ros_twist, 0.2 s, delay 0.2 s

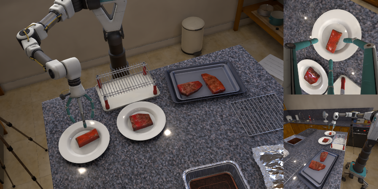R 713 -226 131, 38 -1 -93, -91 -19 -37, 95, tips 0 -54 200, 47 27 200, -47 27 200. Base. Camera 1656 4 1258, -68 6 -73, 16 98 -7

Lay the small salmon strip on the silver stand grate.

twist: {linear: {x: 0.024, y: -0.015, z: -0.085}, angular: {x: -0.05, y: 0.37, z: 0.26}}
gripper: {position: 0.095}
thumb: {thumb_x: 0.000, thumb_y: 0.000, thumb_z: 0.000}
index: {index_x: 0.000, index_y: 0.000, index_z: 0.000}
middle: {middle_x: 0.000, middle_y: 0.000, middle_z: 0.000}
cmd_vel: {linear: {x: 0.000, y: 0.002}, angular: {z: 0.00}}
